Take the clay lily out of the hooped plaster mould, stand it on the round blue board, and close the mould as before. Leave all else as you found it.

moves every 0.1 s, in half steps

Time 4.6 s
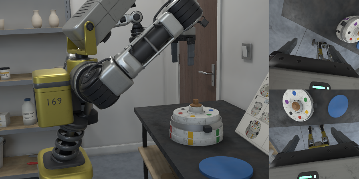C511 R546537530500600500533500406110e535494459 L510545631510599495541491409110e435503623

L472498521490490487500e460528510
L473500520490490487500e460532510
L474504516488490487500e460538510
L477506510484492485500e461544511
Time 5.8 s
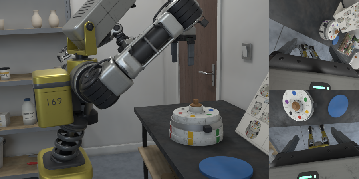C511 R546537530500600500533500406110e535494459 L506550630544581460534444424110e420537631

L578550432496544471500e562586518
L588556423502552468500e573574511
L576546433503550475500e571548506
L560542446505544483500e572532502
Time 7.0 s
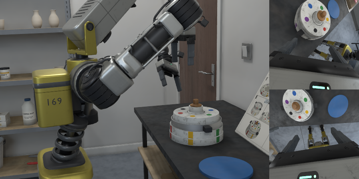C511 R546537530500600500533500406110e535494459 L546573591514580442432465436110e469549629

L530506467529540492500e558452478
Re500500500 L527504476529538492500e551450475
L524500483528534494500e543448474
L523496492530530495500e536452473
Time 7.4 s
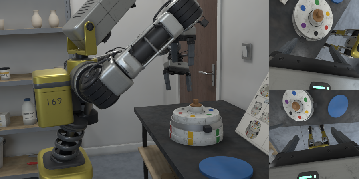C511 R546537530500600500533500406110e535494459 L552574585503591458414482453110e481538624

L520494497530528495500e534454473
L518492503527524496500e525450473
L514490508527522498500e521452474
L513486510525520497500e518458475
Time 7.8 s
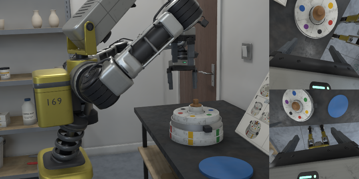C511 R546537530500600500533500406110e535494459 L556572586500598479405493469110e487527618

L511484511522516498500e513462477
L509486514520512499500e510468480
L508486514518510498500e507474483
L506488511513510499500e506478485
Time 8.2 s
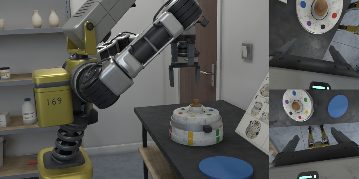C511 R546537530500600500533500406110e535494459 L558569588500600494402499478110e489520613

L505490509511506500500e504484489
L503494503506504500500e503488493
L501498503
hold
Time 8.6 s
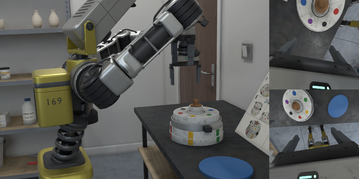C511 R546537530500600500533500406110e535494459 L559567590500600500402500482110e490517611

hold
L500518500501500498460
L500540500501500498460
L502566501500500500460
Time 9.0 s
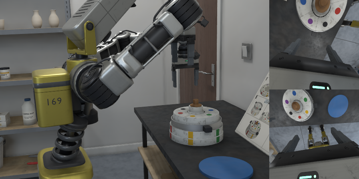C511 R546537530500600500533500406110e535494459 L559571590500600500402500482074e490519612

L502586501502502501482
L500588500e506534507
L499580502e502526505
L501568503
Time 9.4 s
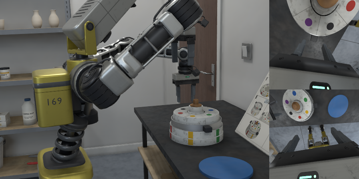C511 R546537530500600500533500406110e535494459 L559590590500600501401500483056e492526614

L502558501
L500548500
L500538500
L500526500
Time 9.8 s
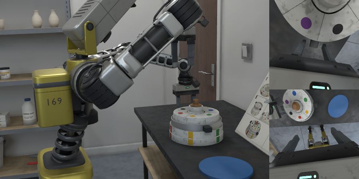C511 R546537530500600500533500406110e535494459 L559601590500600501402500483056e493532614

L500518500
hold
L500502500
L500500500500500500460
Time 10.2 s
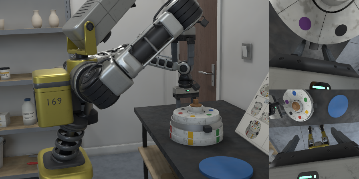C511 R546537530500600500533500406110e535494459 L559603590500600501402500483056e493533614

L500500500500500500460
L500500500500500500460
hold
L500496500
